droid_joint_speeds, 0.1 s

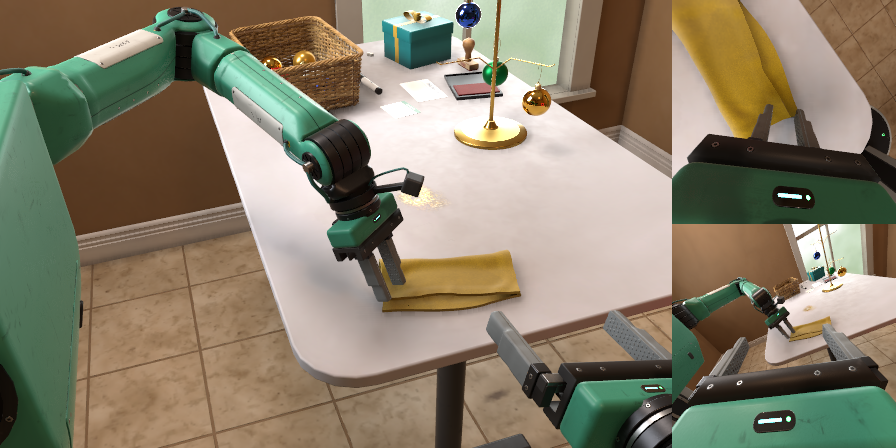R joints 35 43 -22 104 126 -65 138, 564 -159 973, 3 100 -7, 97 -4 -26, 110. L joints 88 54 -102 122 -106 59 21, 525 176 780, 24 -29 -93, -76 -65 0, 33. Torso joints 502. Camera 282 -520 1373, 20 81 -55, 96 -28 -7

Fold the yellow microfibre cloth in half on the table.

[0.00, 0.00, 0.00, 0.00, 0.00, 0.00, 0.00, 0.00, -0.03, 0.01, -0.01, 0.00, -0.04, -0.02, 0.01, 0.70, 0.000]
